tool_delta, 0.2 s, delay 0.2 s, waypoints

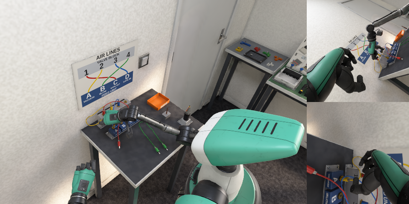R -127 972 850, -9 84 54, -99 0 -16, 22, tips 16 21 107, 17 72 107, 6 43 74, -10 41 66, -21 39 59. L -174 895 517, -21 57 79, -28 74 -61, 22, tips 17 -21 107, 17 -73 107, 6 -44 74, -10 -41 66, -21 -39 60. Base. Camera 1076, 8 68 73, 99 -11 0

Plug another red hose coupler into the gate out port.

R569463498489561489500t499499501i500500500m500500499r500500499l499500500 L500500500501499499499t500500500i500500500m499500500r500500500l500500500 B500500500
